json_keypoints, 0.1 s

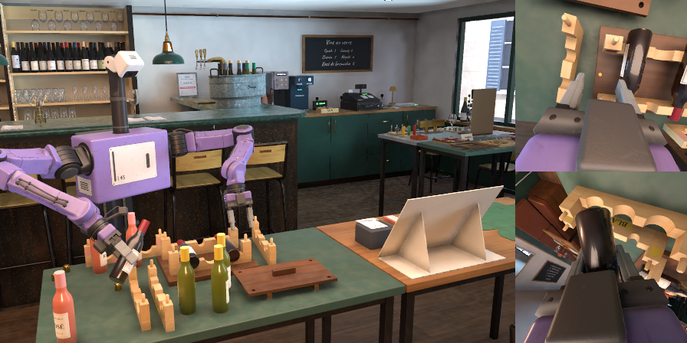R 547 -278 942, 67 33 -67, -74 30 -60, 54. L 524 194 926, 33 -13 -93, -45 -89 -3, 60. Base. Camera 1742 -941 1507, -69 69 -22, 71 70 -2
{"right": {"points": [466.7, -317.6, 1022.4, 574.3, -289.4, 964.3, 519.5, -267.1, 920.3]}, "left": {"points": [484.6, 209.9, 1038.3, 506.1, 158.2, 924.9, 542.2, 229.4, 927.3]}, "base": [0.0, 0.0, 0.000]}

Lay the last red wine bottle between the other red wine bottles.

{"right": {"points": [493.4, -215.0, 1032.7, 590.9, -186.3, 961.5, 542.2, -191.5, 921.0]}, "left": {"points": [518.9, 258.1, 1042.4, 514.1, 216.4, 923.1, 554.3, 285.5, 924.1]}, "base": [0.1, 0.0, 0.000]}
